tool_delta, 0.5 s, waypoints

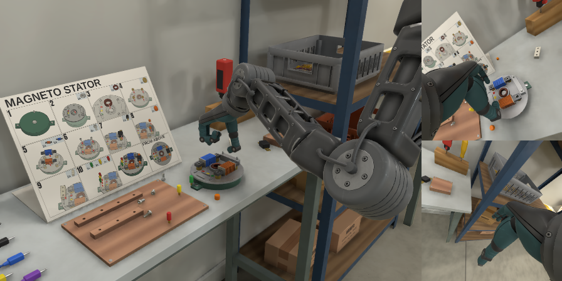R 541 360 1070, 0 100 0, -28 0 96, 96, tips 15 -12 123, 21 106 124, 4 106 125, -13 107 122. L 24 436 918, 3 100 2, 78 -1 -63, 32, tips 16 -14 112, 16 -78 110, 6 -43 75, -10 -40 66. Base. Camera 529, 0 41 91, 100 -1 0

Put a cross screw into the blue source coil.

R500500500 L473465498503508485477t501484494i502514497m500500500r500500500
